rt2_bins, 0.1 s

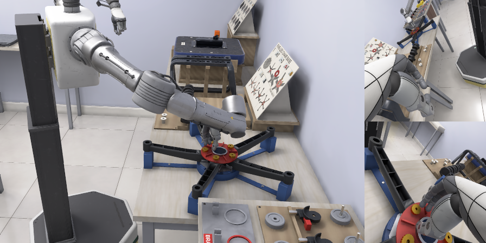R 478 -448 896, 1 0 -100, -4 100 0, 30, tips 15 28 134, 26 74 135, 8 74 135, -11 43 68. L 366 578 1093, 0 0 -100, -17 99 0, 4, tips 17 -36 122, 19 -66 124, 7 -47 80, -11 -43 71. Base. Camera -117 -1516 1620, 36 81 -46, 92 -38 4

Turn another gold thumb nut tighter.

0 132 126 128 127 127 164 182 128 128 128 128 128 128 128 128 128 128 128 128 128 128 128 128 128 128 246 128 128 128 128 128 128 128 128 128 128 128 128 128 128 128
